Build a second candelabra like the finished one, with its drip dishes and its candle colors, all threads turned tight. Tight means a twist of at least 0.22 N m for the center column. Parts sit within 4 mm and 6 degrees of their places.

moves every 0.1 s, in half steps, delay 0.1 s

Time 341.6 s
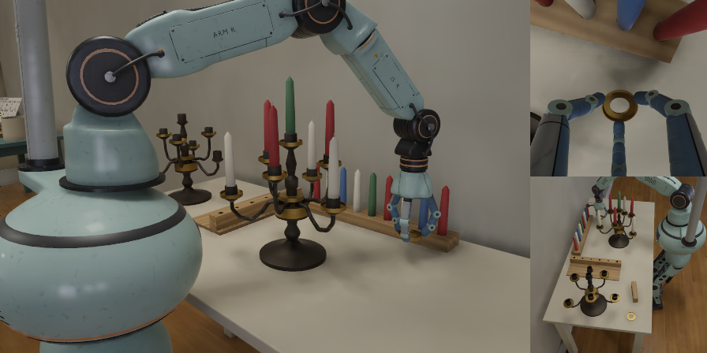C516 R583596473500600500547500412048t500470646i529517646m472517646e523475450

R465460562
R463460563
R463460563
R463460563
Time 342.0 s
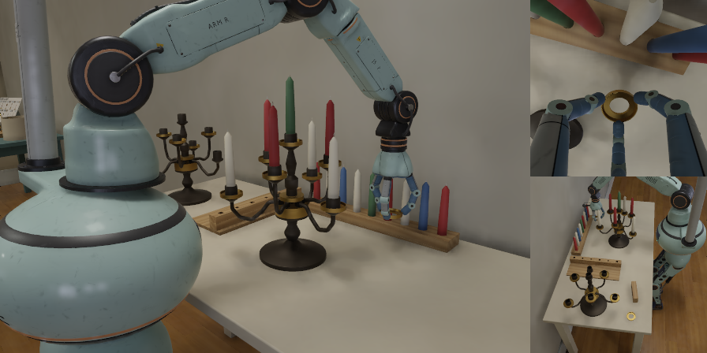C516 R574586488500600500547500412048t500469646i528517646m472516646e515466458

R463460563
R465460562503500500500
R465460562
R462460561
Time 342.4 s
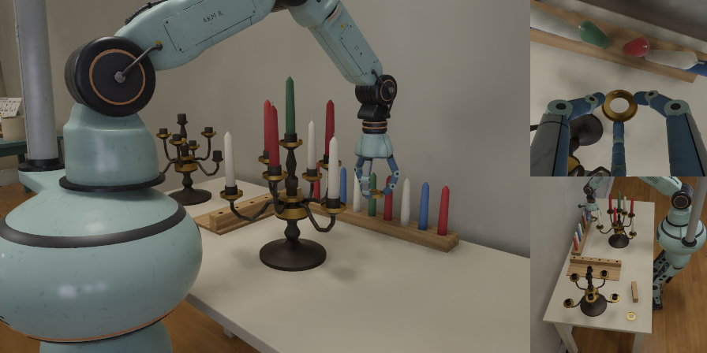C516 R566577502500600501547501412048t500469646i528517646m472516646e508461464

R463462563
R463460563
R465460562
R465460562
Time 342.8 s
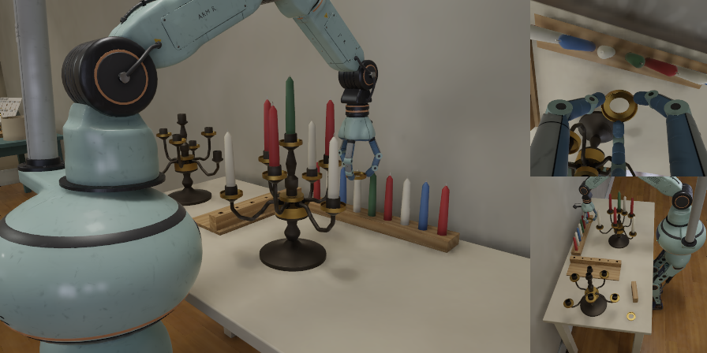C516 R558569515500600501547501412048t500469646i528517646m472516646e502457469

R463462563i493495498m508496498
R462462561
R459466561
R456472561
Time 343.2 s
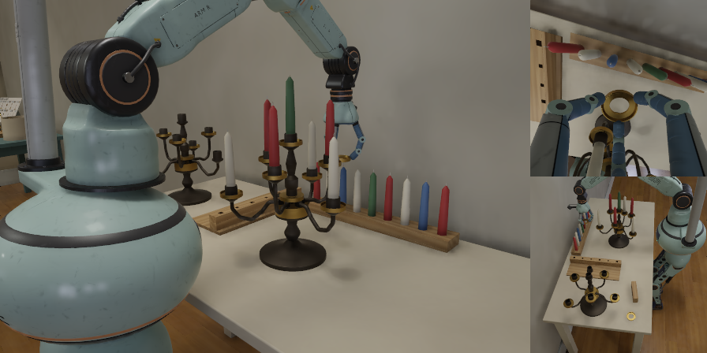C516 R551561527500600501547501412048t500469646i529516646m472517646e497456473

R451482557
R446488554
R439494551503500500500
R434498545
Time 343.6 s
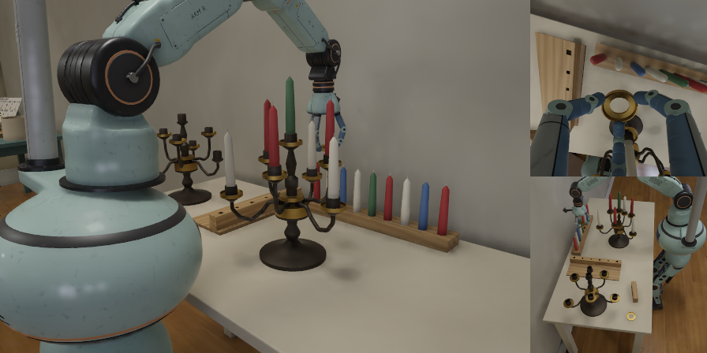C516 R538556541500600501547501412048t500469646i529516646m472517646e489456479

R430498541
R428498537
R425500534500498500500
R425500531
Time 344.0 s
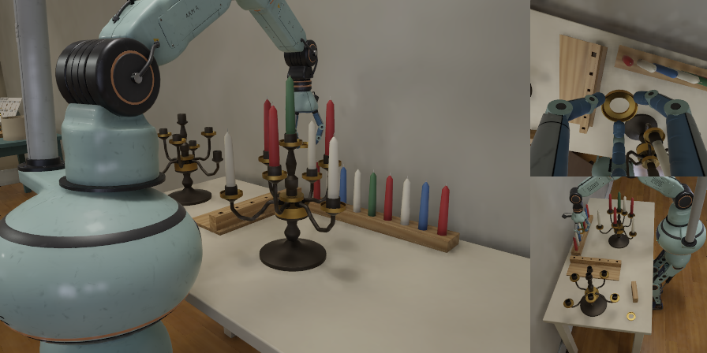C516 R522556550500600502548502412048t500469646i529516646m472517646e482454483

R425498531501500502500
R423498531
R423498531
R425498531
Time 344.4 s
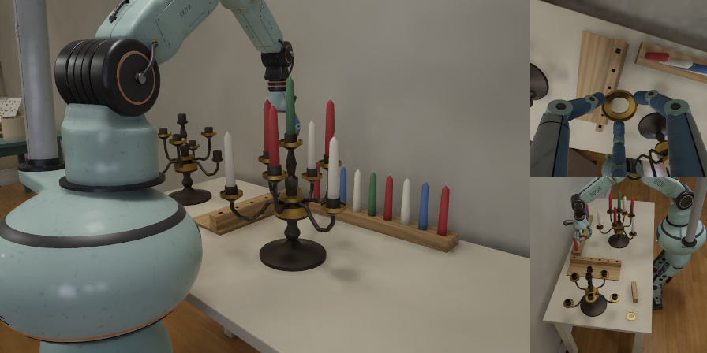C516 R506556557500600502548502412048t500469646i529516646m472517646e474452486

R424498533
R423498531i492496498m507494498
R424498530503498500500
R423498531
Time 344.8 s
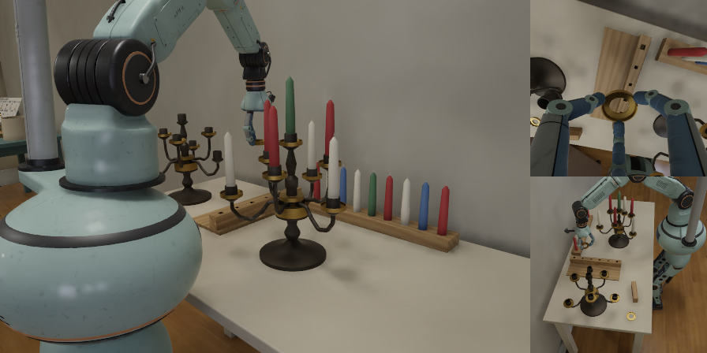C516 R489556564500600502548502412048t500469646i529516646m472516646e466452489

R425498531
R425500531
R425502531
R430504528
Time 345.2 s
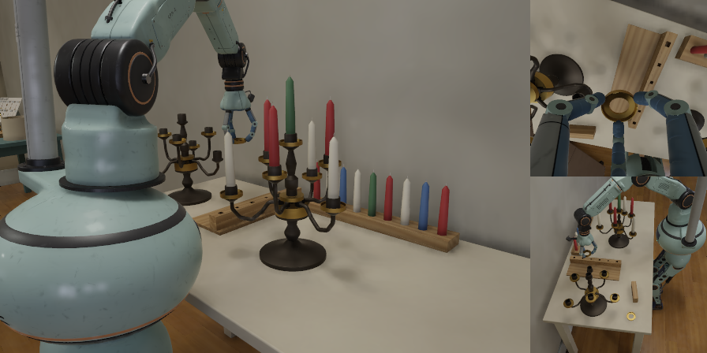C516 R473555571500600503549503413048t500469646i528517646m472516646e458454493

R445510524
R458516518
R473522511i492495497m509495497
R487524506
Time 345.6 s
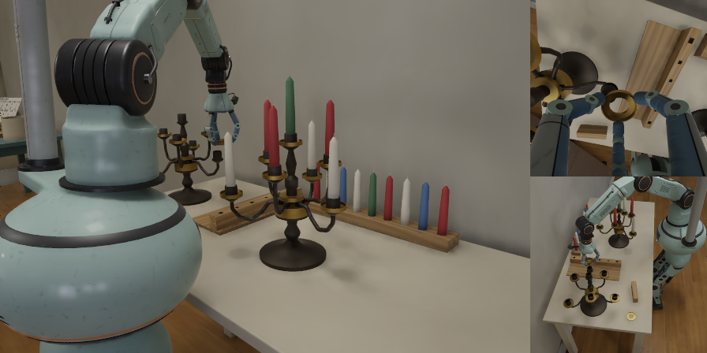C516 R461558576500600503549503413048t500469646i528517646m472516646e453458496

R494520502
R498512501
hold
hold
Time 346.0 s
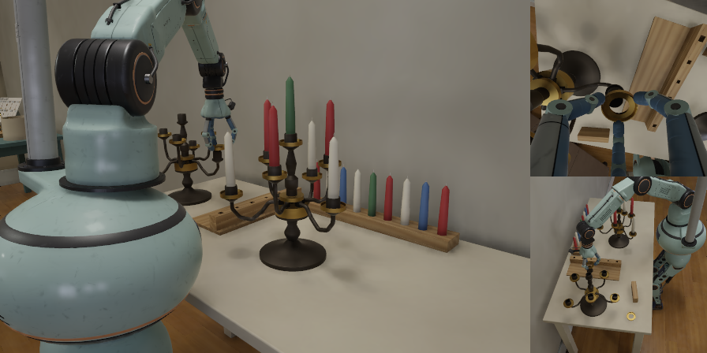C516 R460562576500600503549503413048t500469646i528516646m472516646e453460497

R500500500
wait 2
R497502502
R494502505
R491502507
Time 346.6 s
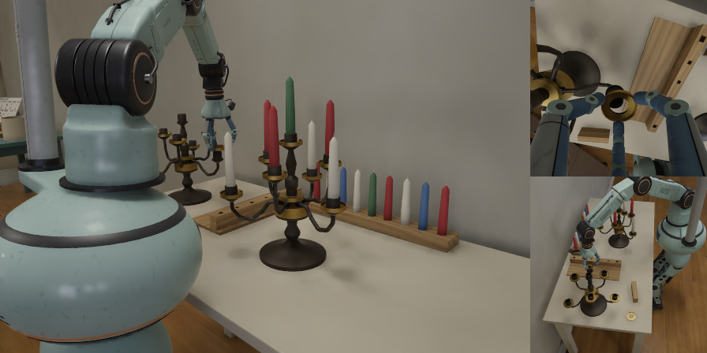C516 R460562576500600503549503413048t500469646i528516646m472516646e452460498

R494504505
R497508502
R500508500
R500506500
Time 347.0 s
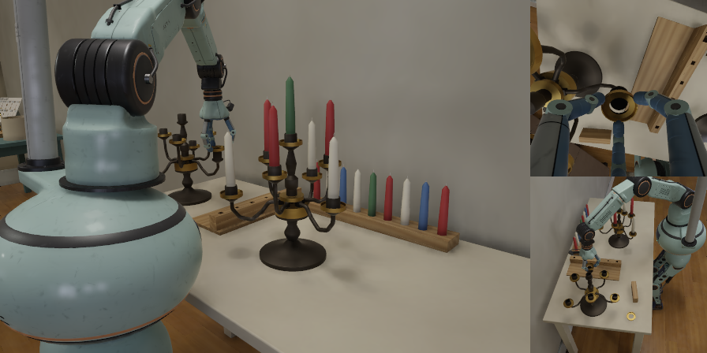C516 R459563577500600503549503413048t500469646i528516646m472516646e452462498

R500506500
R500508500
R500508500
R499510498
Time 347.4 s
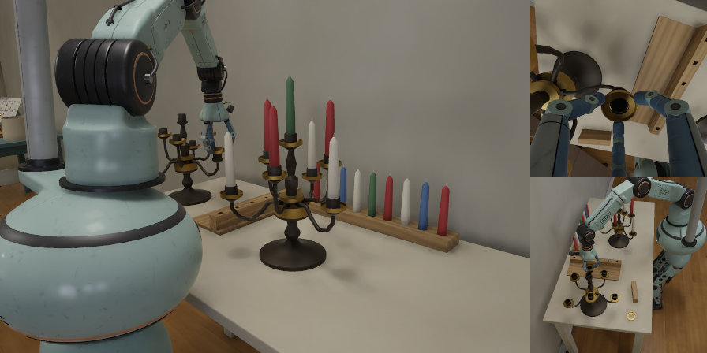C516 R459565577500600503549503413048t500469646i528516646m472516646e452462499

R499510498
R498512501
R498512501
R498512501
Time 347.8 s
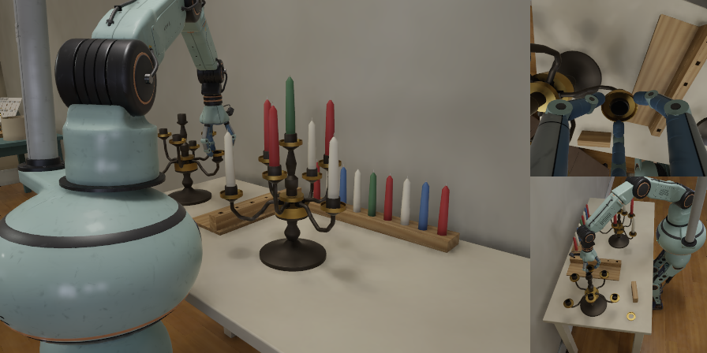C516 R459567577500600503549503413048t500469646i528516646m472516646e452464499

R498510501
R500510500
R500510500
R500510500
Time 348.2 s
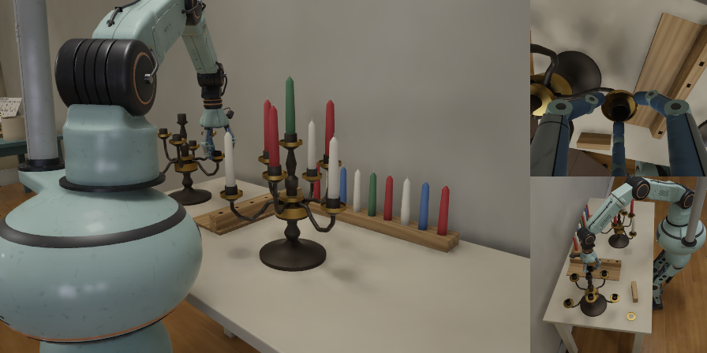C516 R458570577500600503549503413048t500469646i529516646m472516646e452465500

R498508501
hold
R500500500
hold
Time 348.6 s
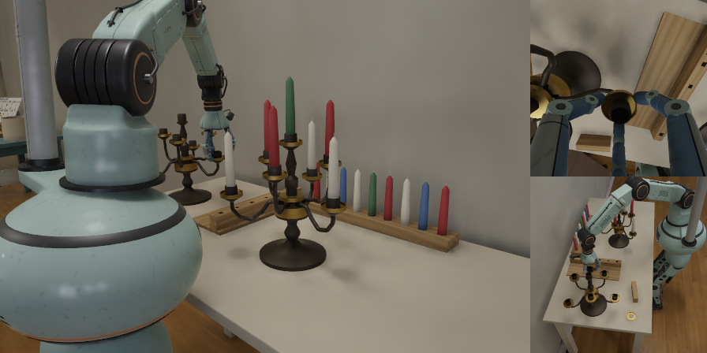C516 R458571578500600503549503413048t500470646i529516646m473516646e452466500

R500500500
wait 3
Rt500504499i494497498m505496498
Rt500501500i498499500m502499500
Rt500499500i501501500m499501500
Rt500497500i503502500m497502500
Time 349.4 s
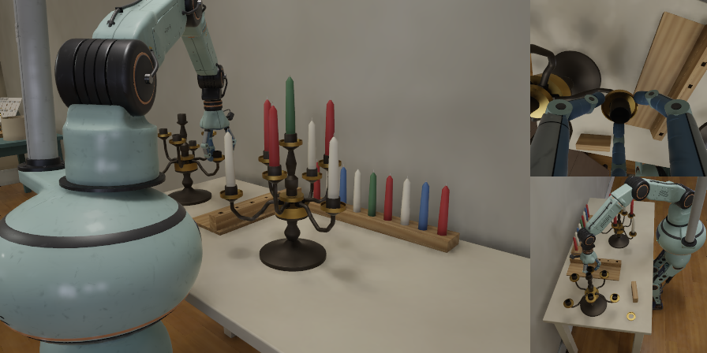C516 R458570578500600503549503413050t500468647i530517646m472517646e452465500

Rt500494500i504503500m495502500
Rt500493500i505503500m495502500
Rt500495500i502501500m497501500
Rt500498500
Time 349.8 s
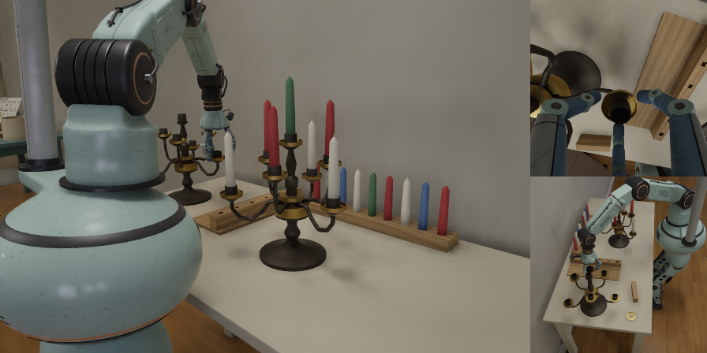C516 R458571578500600503549503413062t500461647i534519646m467519646e452465500

R500498500t500508500i494497500m506497500
R500492500t500512500i490494500m510494500
R500482500t500512500i490494500
R500468500t500505500i492495500m505497500
R506456498t500504499i496498499m504498499
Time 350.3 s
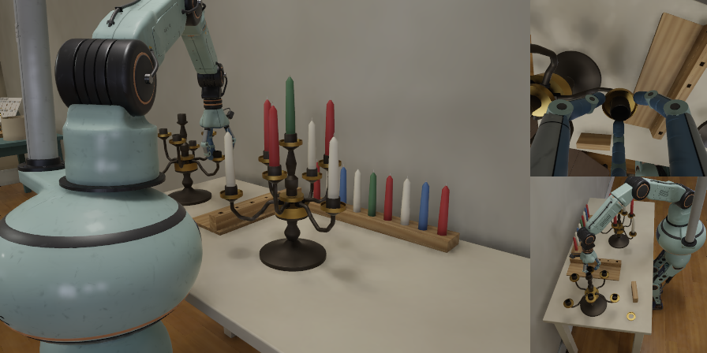C516 R458568578500600503549503413041t500473647i525514646m475514646e452463499

R521454491500496500500t500507498i493496498m508496498
R539456482500492500500t500502500i498499500m503498500
R562468471499486498500t500502500i497498500m502499500
R584482464499482498500t500498501i502501501m498501501
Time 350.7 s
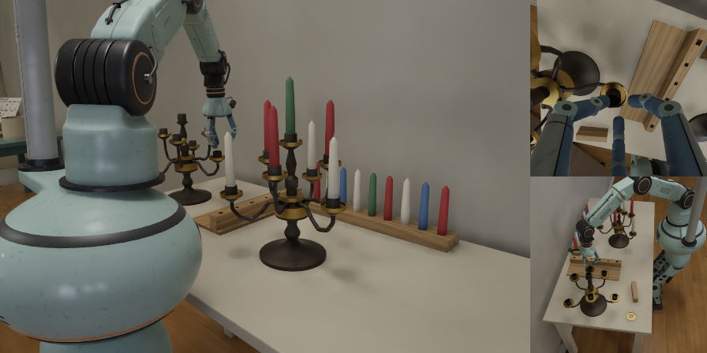C516 R463559576500600504551503414030t500478645i520511645m480512645e454458496

R597494458499480498500i501501501
R606502454497478500500
R611504450497476500500m500500501
R609504451499476498500
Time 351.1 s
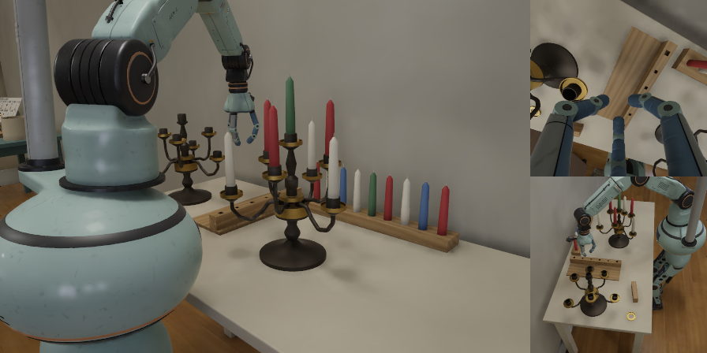C516 R486557565500600503565502424033t500476646i521512647m479512646e467453490

R609502451499476498500
R608502452499478498500
R611502453499478498500
R609502454497478500500
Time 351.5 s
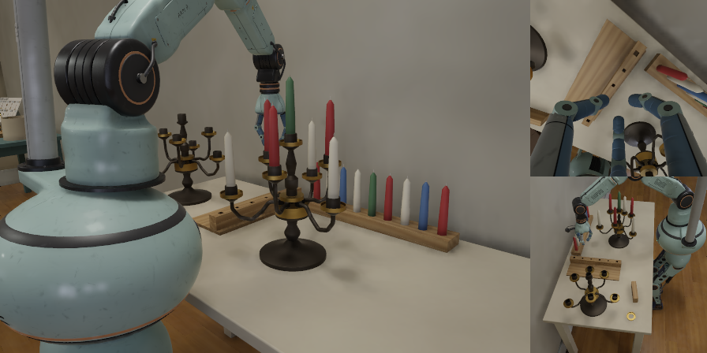C516 R507558556500600503576502435033t500476646i521512647m479512647e475453486

R611504453497476500500
R611504450499476498500
R611504450499476498500
R608504452499478498500
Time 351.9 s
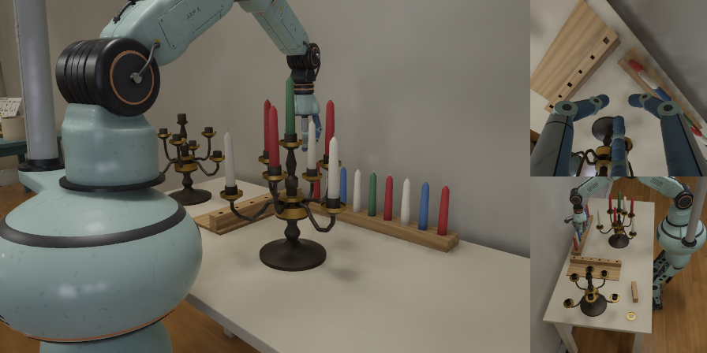C516 R534558544500600502588501452033t500476646i521512647m479512647e490457480

R606506454499478498500
R602508454499478498500
R587516461499482498500
R570524469499486498500
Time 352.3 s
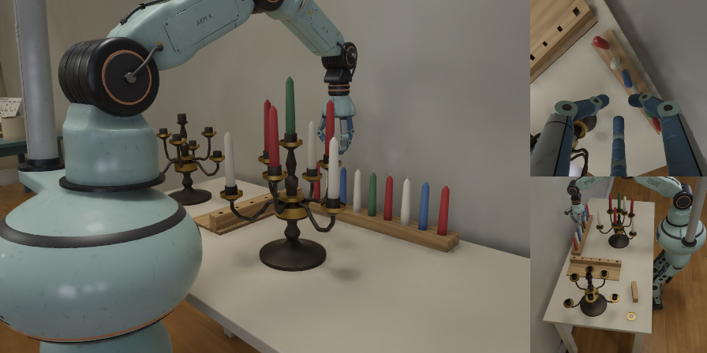C516 R556560534500600501594501467033t500476646i521512647m479512647e501466476

R546530481499490498500
R524532488499494498500
R509526495
R503516500
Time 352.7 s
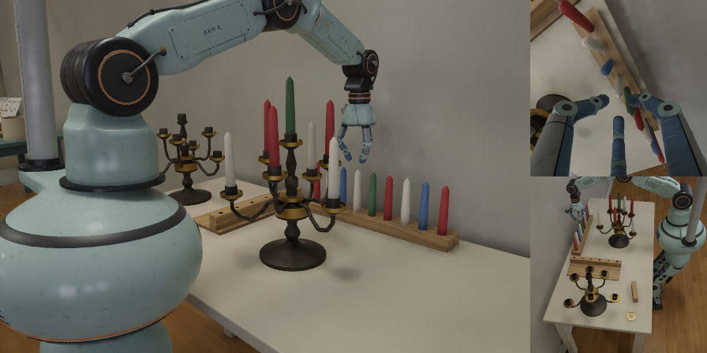C516 R565566530500600500596500473033t500476646i521512647m479512647e505473475

R500508500
hold
hold
R500502500
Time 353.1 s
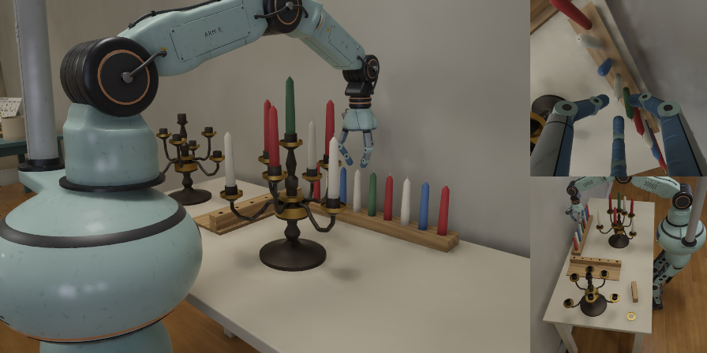C516 R565568530500600500596500473033t500476646i521512647m479512647e505473475

R500508503
R498518504
R497538505
R497556505
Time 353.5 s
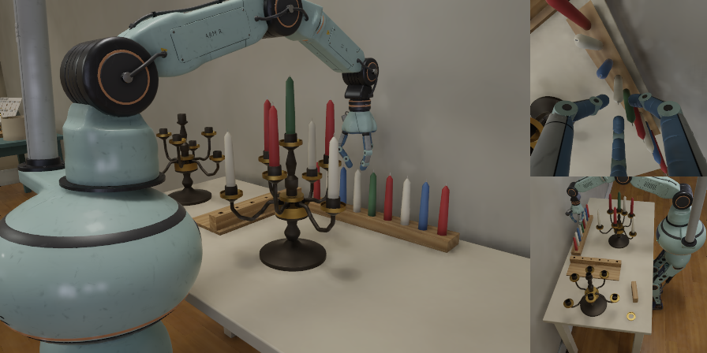C516 R565572531500600500596500473033t500476646i521512647m479512647e506476476

R498566504
R501564502
R500552500
R499534498
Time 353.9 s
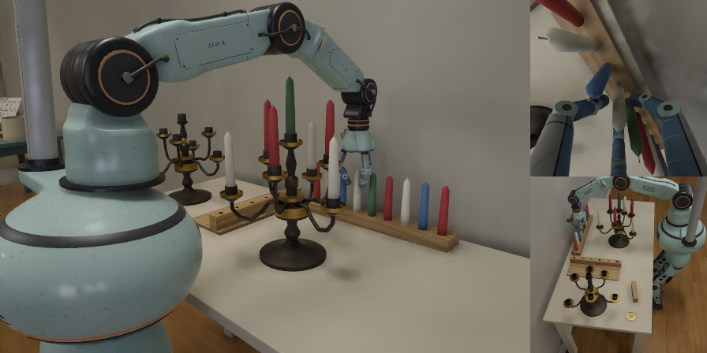C516 R565585531500600500596500473033t500476646i521512647m479512647e507485478

R499516498
R500504500
hold
Rt500504500i496497500m505497500
hold
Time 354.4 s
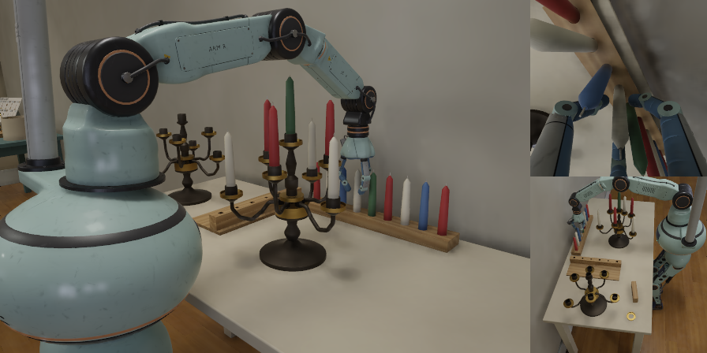C516 R565588531500600500596500473033t500476646i521512647m479512647e508486478

Rt500505500i495497500m505497500
Rt500505500i495497500m505497500
Rt500504500i495497500m505497500
Rt500505500i495497499m505497499
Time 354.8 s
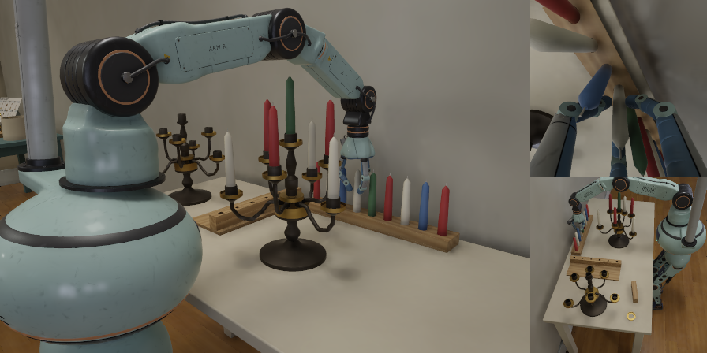C516 R565587531500600500596500473020t500482646i516509647m485509647e508486478

Rt500505500i499500499m501499499
Rt500502499i496498498m505498498
Rt500505497i490495495m510494495
Rt500508495i485491492m516491491
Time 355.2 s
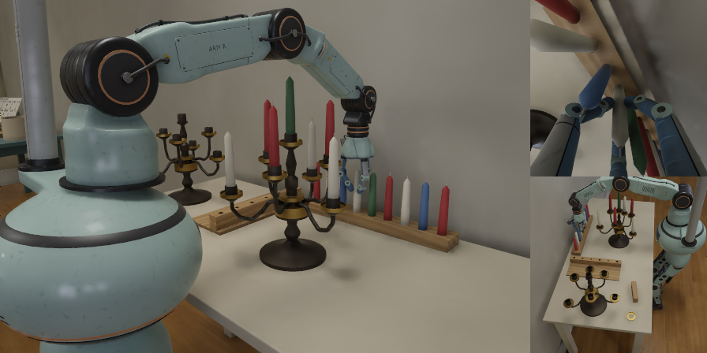C516 R565587531500600500596500473017t500484647i515509647m486508647e508486478

R500498500t500510495i484491492
R500492500i485492492
R500482500
R500468500
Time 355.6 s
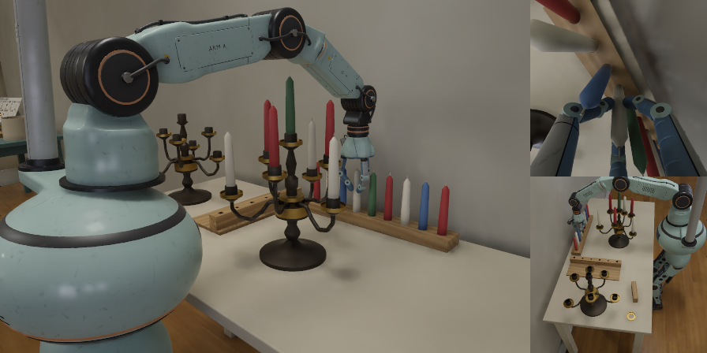C516 R565586531501600500596500473015t500485646i514507647m487507647e507485478

R500456500m515493492
R500450500
R500452500
R500464500
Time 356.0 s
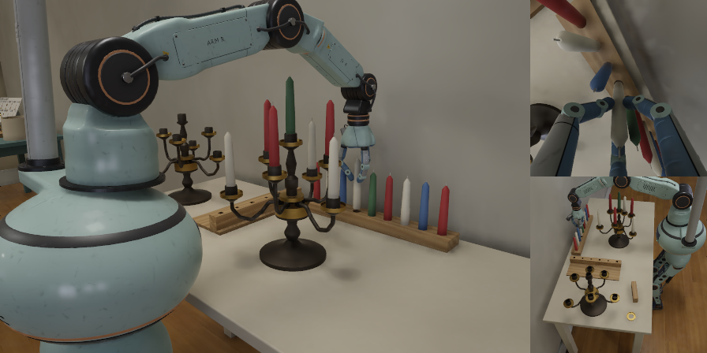C516 R565577531501600500596499473015t500485646i514507647m487507647e506478477

R500478500
R500488500
hold
R500500500
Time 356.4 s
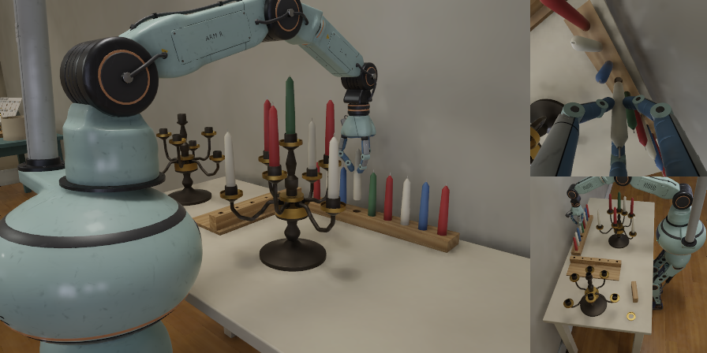C516 R565572531501600500596500473015t500485646i514507647m487507647e506476477

hold
hold
R500494500
R496488498
R481480495
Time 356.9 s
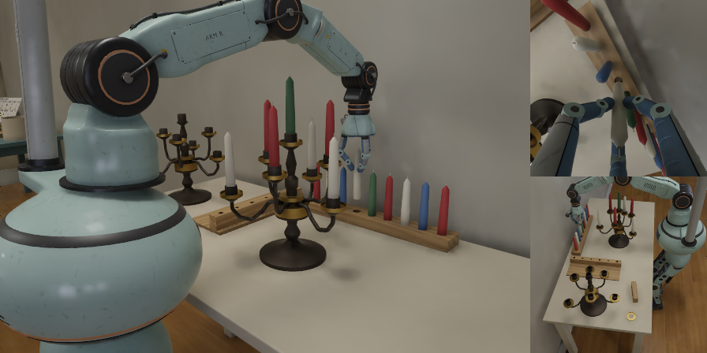C516 R565571531500600500596500473015t500485646i514507647m487507647e505475476

R464474490
R439470485
R417472482
R398472487
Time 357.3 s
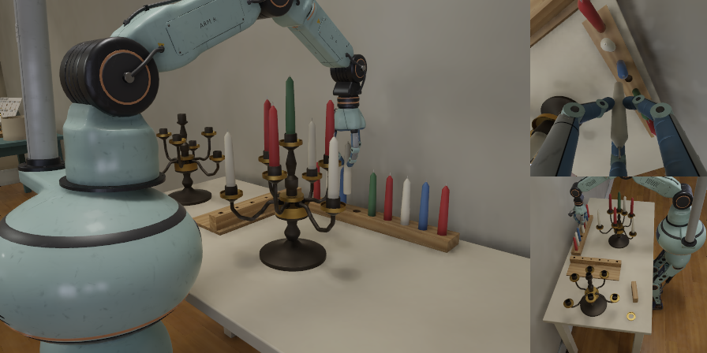C516 R552566528501600500596499473015t500485646i514507647m487507647e499460474

R387474493m515494492
R384478506500500503500
R381478518
R380476526
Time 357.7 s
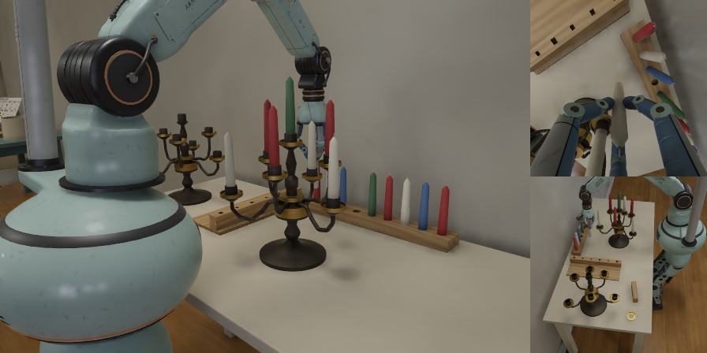C516 R530561528501600501596500473015t500485646i514507647m487507647e489448473

R383476532
R384478534
R383478532
R381476534
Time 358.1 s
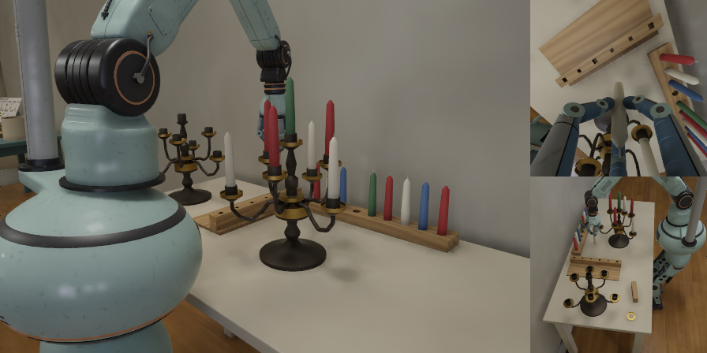C516 R501556536500600500596500473015t500485646i514507647m487507647e472439475

R384476534
R384478534
R385478533
R383478532
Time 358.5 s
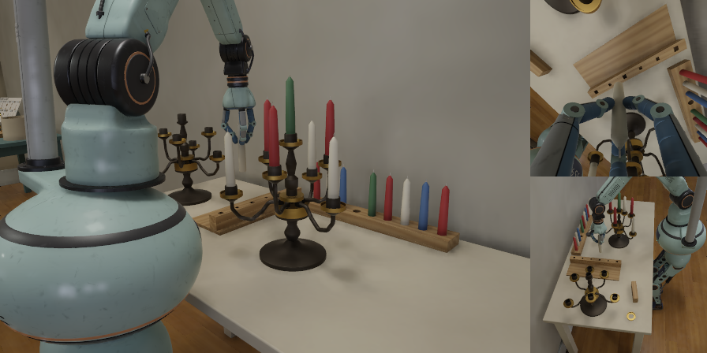C516 R475551543500600500596500473015t500485646i514507647m487507647e460435476

R384476534
R384476534
R384478534
R381478534
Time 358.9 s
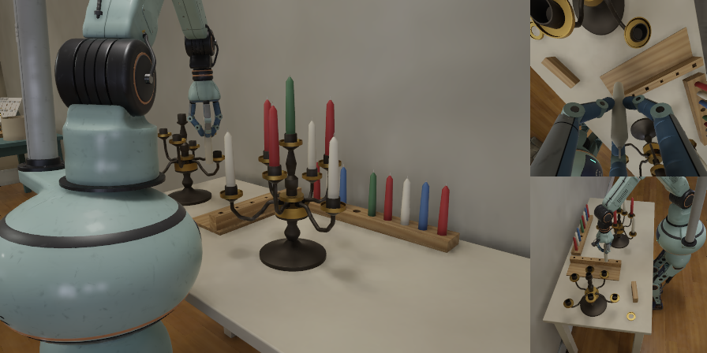C516 R453546550500600500596500473015t500485646i514507647m487507647e451435478

R384478534
R385478536
R383478537
R390480545
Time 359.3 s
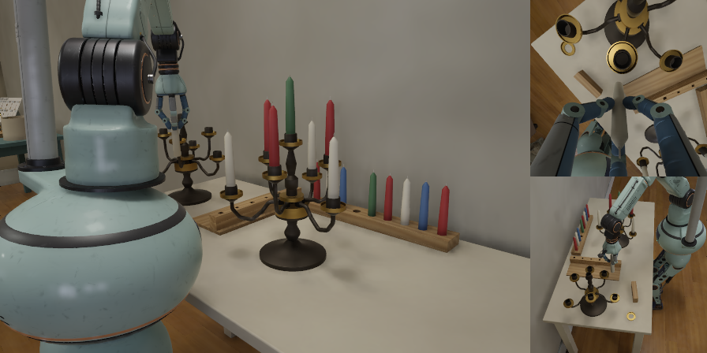C516 R424541558500600500596500473015t500485646i514507647m487507647e436438482

R397480554
R406482565
R417488569503500500500
R435498560
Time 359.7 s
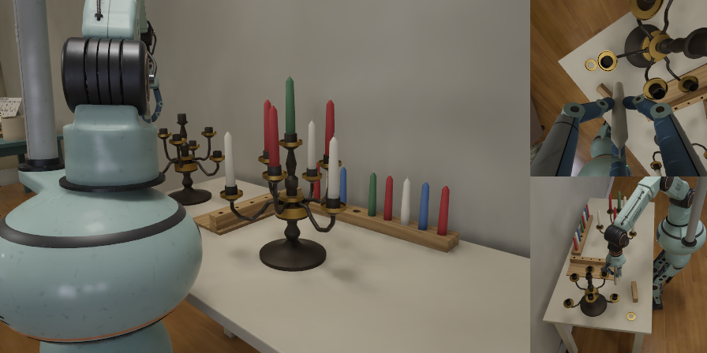C516 R403537571500600500596500473015t500485646i514507647m487507647e425450491

R453508547t500510495m515495492
R472516530
R488522514
R497518505
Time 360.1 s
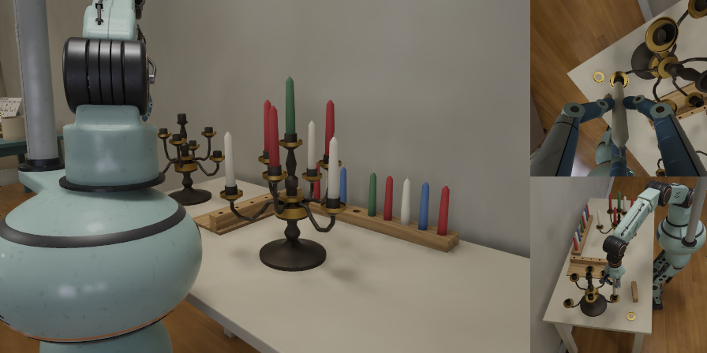C516 R396540578500600500596500473015t500485646i514507647m487508647e420461497

R500512503
R500506500
hold
hold
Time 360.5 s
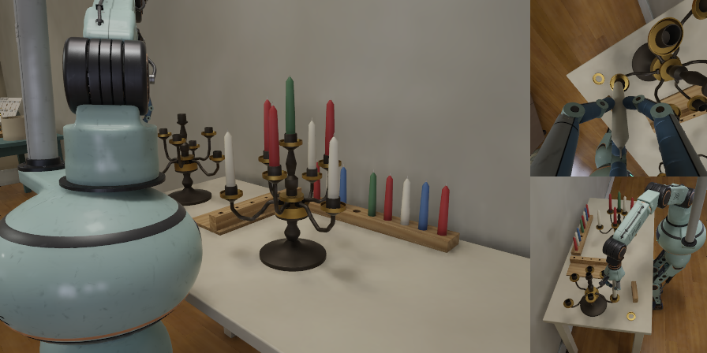C516 R396541579500600500596500473015t500485646i514507647m487508647e420462497

R502500499
R505502496
R505502493
R507502492
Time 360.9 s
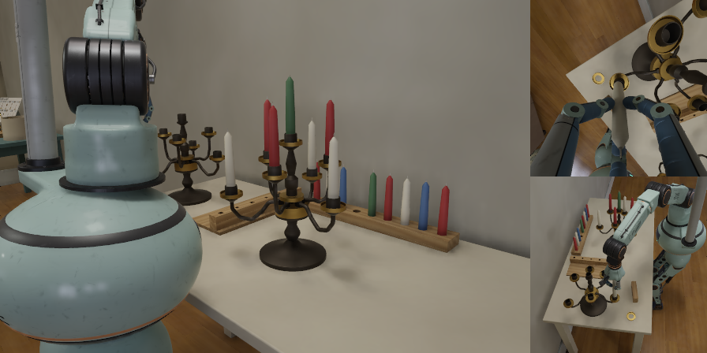C516 R397542578500600501596500473015t500485646i514507647m487508647e421460496

R503504495
R502506499
R500508500
R500508500
